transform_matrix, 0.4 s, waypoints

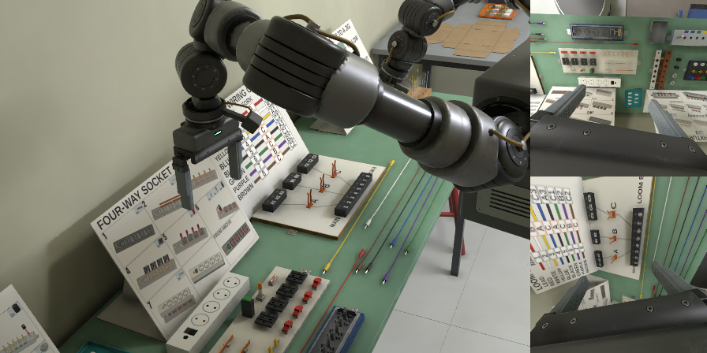R 563 -238 259, 36 23 -90, -82 -38 -43, 110. L 450 471 429, 0 0 -100, 0 100 0, 110. Base. Camera -252 1170 998, 56 -67 -49, -78 -62 -5
right matrix: 0.435 -0.823 0.365 0.563 -0.899 -0.376 0.226 -0.238 -0.049 -0.426 -0.903 0.259; gripper: 0.110
left matrix: -1.000 0.000 0.000 0.450 0.000 1.000 0.000 0.471 0.000 0.000 -1.000 0.429; gripper: 0.110
base: 0.000 0.000 0.000

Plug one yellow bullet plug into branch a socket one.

right matrix: 0.767 -0.424 0.481 0.578 -0.592 -0.756 0.277 -0.220 0.246 -0.498 -0.832 0.231
left matrix: -1.000 -0.001 0.000 0.450 -0.001 1.000 0.001 0.470 0.000 0.001 -1.000 0.429
base: 0.000 0.000 -0.001
